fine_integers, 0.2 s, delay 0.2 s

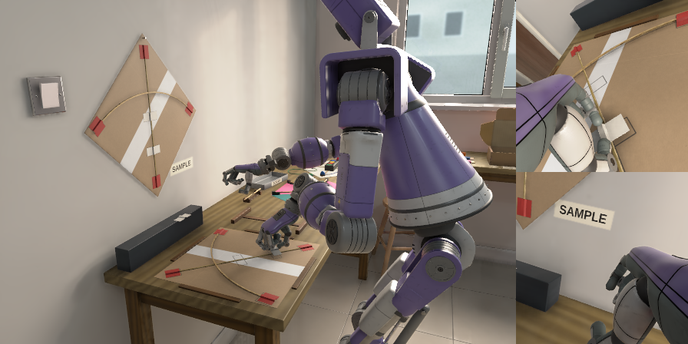R 604 -116 103, 32 47 -82, 91 8 40, 29, tips 16 16 107, 16 78 107, 6 44 74, -10 40 66. L 320 107 13, 0 0 -100, -69 -73 0, 10, tips 18 -28 107, 18 -64 108, 7 -44 66, -10 -41 59. Base. Camera -157 1078 561, 46 -85 -27, -88 -47 -2
60420,-11551,10311,-18804,-22750,-9151,2927,1553,1640,10672,1596,7764,10738,618,4370,7436,-1016,4041,6608,32033,10731,1347,-29188,11594,-33,1046,1768,-2847,10680,1806,-6365,10796,669,-4420,6584,-977,-4137,5913,0,0,0

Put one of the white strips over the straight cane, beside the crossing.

60448,-11533,10269,-18801,-22747,-9150,2935,1547,1640,10721,1593,7776,10742,618,4354,7499,-936,3988,6618,32063,10659,604,-29187,11599,-14,666,1568,-3047,10480,1865,-5994,10636,669,-4422,6575,-977,-4162,5986,8,-4,-3
